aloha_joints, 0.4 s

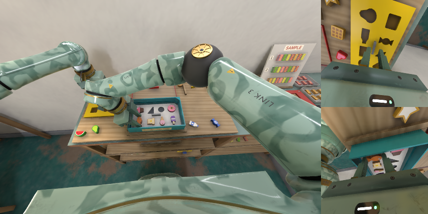R joints 100 -19 -110 74 -122 115 -37, 388 80 53, 1 -39 -92, 100 1 1, 41. L joints 91 45 -89 85 116 -101 71, 555 282 65, 0 0 -100, 0 100 0, 22. Torso joints 285. Base. Camera 159 -5 488, 56 -4 -83, -7 -100 0
[1.581, 0.788, -1.557, 1.478, 2.017, -1.769, 1.240, 0.20, 1.741, -0.332, -1.911, 1.289, -2.131, 2.011, -0.642, 0.37, 0.285, 0.000, 0.000, 0.000]

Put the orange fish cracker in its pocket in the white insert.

[1.581, 0.788, -1.557, 1.478, 2.017, -1.769, 1.240, 0.20, 1.726, -0.334, -1.921, 1.281, -2.136, 1.999, -0.638, 0.33, 0.285, 0.000, 0.000, 0.000]
